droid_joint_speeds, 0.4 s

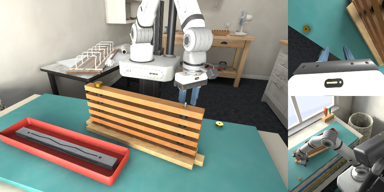R joints -39 38 101 -1 41 -9, 488 341 129, 0 -1 -100, 75 -66 1, 46. Torso joints 546. Base. Camera 1041 369 429, -84 -30 -45, -34 94 1

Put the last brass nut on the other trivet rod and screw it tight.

[-0.35, 0.28, -0.27, -0.02, -0.02, -0.35, 0.58, 0.000, 0.000, 0.000, 0.000]
